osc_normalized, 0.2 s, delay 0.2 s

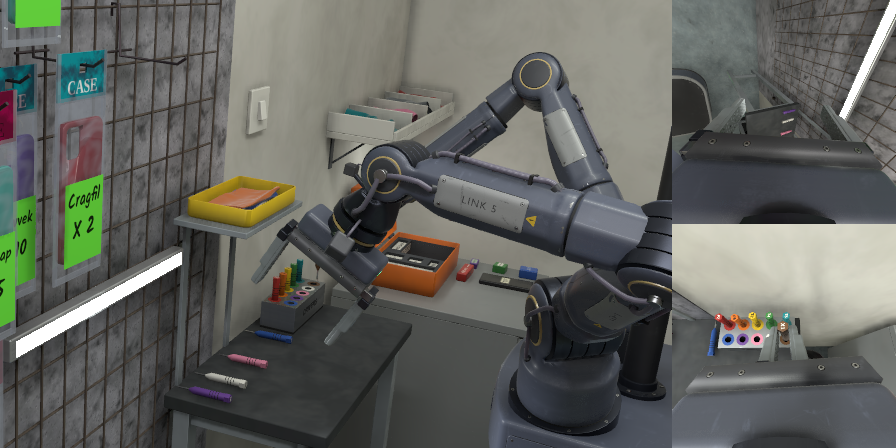R 622 -237 148, 70 6 -72, 13 -99 5, 14. L 372 432 290, 50 -2 -87, 86 7 50, 110. Base. Camera -66 1416 713, 36 -89 -28, -91 -40 10

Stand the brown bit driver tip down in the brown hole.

[0.012, -0.004, -0.007, 0.016, 0.004, -0.018, 0.78, 0.000, 0.000, 0.000, 0.000, 0.000, 0.000, -1.00, 0.000, 0.000, 0.000]
